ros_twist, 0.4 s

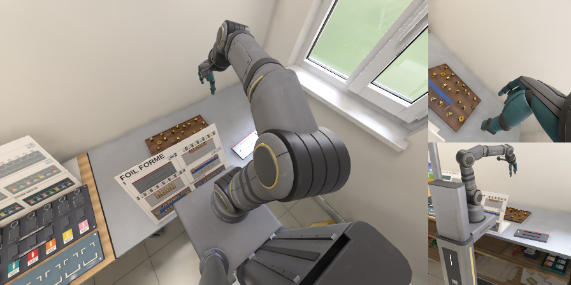R 400 -128 410, 0 0 -100, 100 -2 0, 39, tips 13 3 104, 13 73 105, 5 37 63. Base. Head -34 58. Camera -4 119 766, 44 -30 -84, -57 -82 0

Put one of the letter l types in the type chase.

twist: {linear: {x: 0.118, y: 0.078, z: -0.239}, angular: {x: 0.00, y: 0.01, z: -0.13}}
gripper: {position: 0.016}
thumb: {thumb_x: 0.000, thumb_y: 0.031, thumb_z: 0.000}
index: {index_x: 0.000, index_y: -0.021, index_z: 0.001}
middle: {middle_x: 0.000, middle_y: 0.000, middle_z: 0.000}
cmd_vel: {linear: {x: 0.000, y: 0.000}, angular: {z: 0.000}}
head: {pan: 0.00, tilt: 0.00}
